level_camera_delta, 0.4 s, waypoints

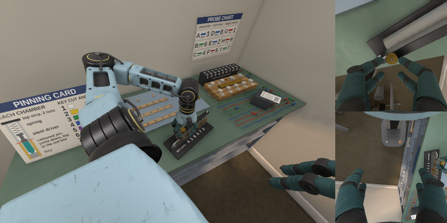R 220 212 0, 0 100 0, -51 0 86, 112, tips 19 -66 131, 19 66 131, -19 66 131, -19 -66 131. L 76 475 314, 1 100 -8, 98 0 19, 30, tips 19 23 131, 19 -23 131, -19 -23 131, -19 23 131. Base. Head 59 47. Camera 618, 0 73 68, 100 0 0

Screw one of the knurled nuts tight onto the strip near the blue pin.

R500500500 L514500512500374500501t500500500i500500500m500500500r500500500 B500500500
